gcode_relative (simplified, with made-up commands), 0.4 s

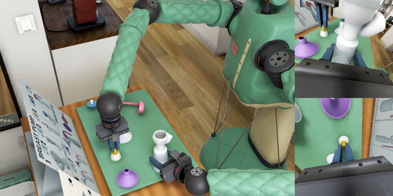R 797 357 65, 0 0 -100, 97 25 0, 11. L 646 440 64, 39 -88 -27, -91 -40 -1, 54. Camera 854 1265 1041, -16 -76 -64, -97 22 -2

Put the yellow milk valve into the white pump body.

T1 G91 G1 X-0.5 Y0.6 Z16.0 A0.0 B0.0 C0.0 S0.0
T2 G91 G1 X0.0 Y0.0 Z0.0 A0.0 B0.0 C0.0 S44.0
